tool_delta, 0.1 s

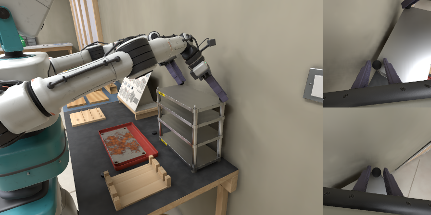R 231 264 725, 61 79 -10, -16 0 -99, 39. L 90 265 989, 51 82 -26, -46 0 -89, 39. Base. Camera 582, -2 38 92, 100 5 0

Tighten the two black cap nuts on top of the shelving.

R499499500500500499500 L499499500501500500504 B500500500
